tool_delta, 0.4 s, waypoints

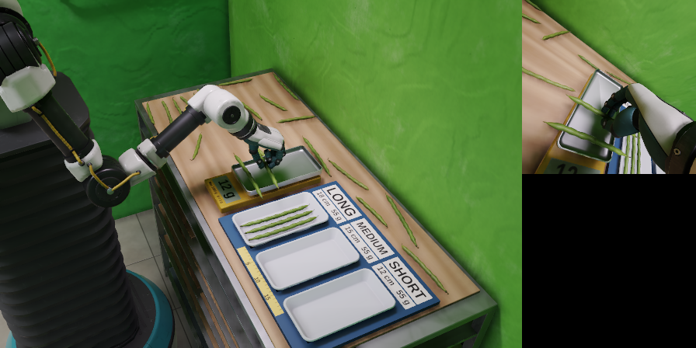R 13 880 1078, 0 100 0, 94 0 35, 7, tips 15 36 124, 24 58 125, 6 58 125, -9 40 63, -21 40 57. Base. Camera 966, 0 65 76, 100 0 0

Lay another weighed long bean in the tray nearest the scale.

R472490485500500560493t500503499i500499500m500498499r500500500l500500500 B500500499
